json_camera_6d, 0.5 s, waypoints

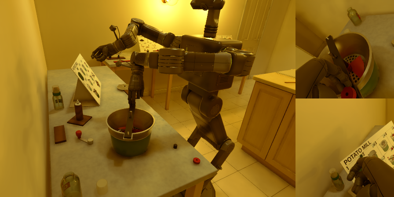R -298 -212 1001, -60 77 -20, -66 -35 66, 27, tips 16 17 106, 16 76 107, 6 44 74, -10 40 66, -22 39 60. L -77 16 922, -5 90 43, 4 -43 90, 21, tips 16 -28 124, 24 -64 125, 6 -65 125, -10 -42 56, -22 -42 51. Base. Camera 584, 5 -90 -43
{"right": {"position": [-0.298, -0.212, 1.001], "rotation": [-0.441, -0.532, -0.722, -0.664, -0.347, 0.662], "gripper": 0.027, "thumb": [0.016, 0.017, 0.106], "index": [0.016, 0.076, 0.107], "middle": [0.006, 0.044, 0.074], "ring": [-0.010, 0.040, 0.066], "little": [-0.022, 0.039, 0.060]}, "left": {"position": [-0.077, 0.016, 0.922], "rotation": [-0.998, -0.063, 0.017, 0.042, -0.428, 0.903], "gripper": 0.021, "thumb": [0.016, -0.028, 0.124], "index": [0.024, -0.064, 0.125], "middle": [0.006, -0.065, 0.125], "ring": [-0.010, -0.042, 0.056], "little": [-0.022, -0.042, 0.051]}, "base": [0.000, 0.000, 0.000]}

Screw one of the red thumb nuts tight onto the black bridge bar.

{"right": {"position": [-0.298, -0.212, 1.001], "rotation": [-0.442, -0.533, -0.722, -0.664, -0.347, 0.662], "gripper": 0.028, "thumb": [0.016, 0.017, 0.106], "index": [0.017, 0.077, 0.107], "middle": [0.006, 0.044, 0.074], "ring": [-0.010, 0.040, 0.066], "little": [-0.021, 0.039, 0.060]}, "left": {"position": [-0.078, 0.016, 0.923], "rotation": [-0.335, -0.416, 0.845, 0.941, -0.103, 0.322], "gripper": 0.006, "thumb": [0.017, -0.047, 0.118], "index": [0.022, -0.054, 0.122], "middle": [0.006, -0.057, 0.122], "ring": [-0.010, -0.043, 0.056], "little": [-0.021, -0.041, 0.052]}, "base": [0.000, 0.000, 0.000]}
